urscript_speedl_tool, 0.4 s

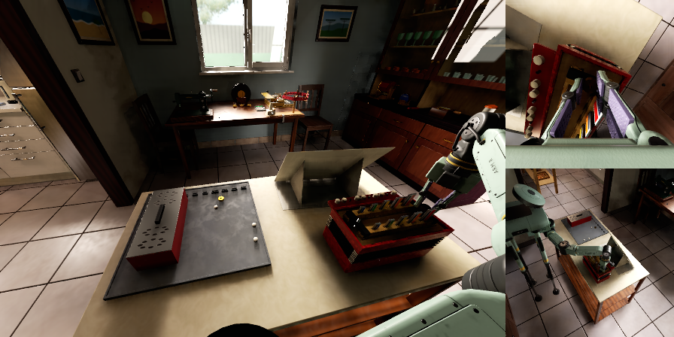R 532 391 355, 0 100 0, 54 0 -84, 22. Base. Camera 571, 0 58 82, 100 0 0

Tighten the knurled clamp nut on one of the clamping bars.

speedl(in_tool([0.000, 0.000, 0.000, -0.01, -0.01, -1.63]), a=5)
rq_move(176)
set_base([0.000, 0.000, 0.000])
